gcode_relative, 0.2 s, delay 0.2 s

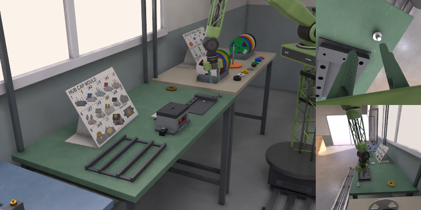R 717 -45 99, -13 8 -99, -97 18 14, 40. Base. Camera 1749 1817 788, -31 -88 -37, -94 34 -2

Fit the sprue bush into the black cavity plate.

G91 G1 X-8.5 Y0.7 Z-9.7 A7.9 B1.7 C3.3 S40.0
